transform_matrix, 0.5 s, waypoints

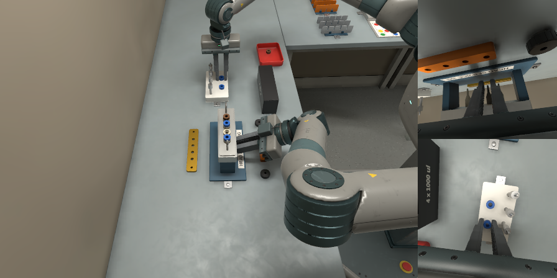R 646 -348 38, 0 0 -100, 100 0 0, 19. L 633 -22 31, 86 -12 -50, 14 99 0, 16. Base. Camera 647 477 729, 5 -61 -79, -100 -1 -5
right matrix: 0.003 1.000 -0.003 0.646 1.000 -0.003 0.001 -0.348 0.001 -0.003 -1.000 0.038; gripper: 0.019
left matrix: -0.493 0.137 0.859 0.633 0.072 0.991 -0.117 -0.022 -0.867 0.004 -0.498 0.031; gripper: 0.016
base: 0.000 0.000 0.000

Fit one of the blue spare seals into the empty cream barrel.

right matrix: 0.003 1.000 -0.001 0.646 1.000 -0.003 0.001 -0.329 0.001 -0.001 -1.000 0.134; gripper: 0.000
left matrix: -0.492 0.137 0.860 0.633 0.070 0.991 -0.118 -0.022 -0.868 0.003 -0.497 0.030
